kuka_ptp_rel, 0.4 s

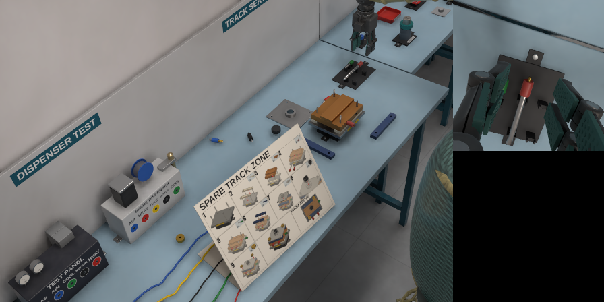R joints 116 46 42 71 -63 -71 -88, 876 -512 97, 0 0 -100, -98 -18 0, 50. Torso joints 643. Base. Camera -333 953 1440, 60 -38 -70, -62 -78 -11

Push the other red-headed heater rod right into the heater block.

PTP_REL {A1 -1.45, A2 -0.11, A3 -0.67, A4 0.53, A5 -0.05, A6 2.06, A7 0.26}
GRIP(25.4)
